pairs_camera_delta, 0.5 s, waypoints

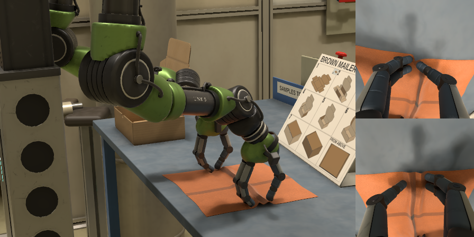R 190 179 1368, 3 97 25, -93 12 -34, 37, tips 0 -25 146, 12 29 147, -12 29 147. L 97 126 1598, 4 97 25, 93 -13 34, 8, tips 0 12 144, 12 -13 146, -12 -13 146. Base. Camera 536, -4 -97 -25

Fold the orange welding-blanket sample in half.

R: position x=-1 y=+5 z=-2 rotation rx=+0.0 ry=-0.3 rz=-0.4 grip=-36 thumb thumb_x=+0 thumb_y=+22 thumb_z=-8 index index_x=+0 index_y=-18 index_z=-5 middle middle_x=+0 middle_y=-18 middle_z=-5 | L: position x=-2 y=+4 z=+1 rotation rx=+0.0 ry=-0.1 rz=+0.2 grip=+7 thumb thumb_x=+0 thumb_y=+3 thumb_z=+1 index index_x=+0 index_y=-2 index_z=+1 middle middle_x=+0 middle_y=-2 middle_z=+1 | base forward=+0 left=+0 turn_left=+0.0
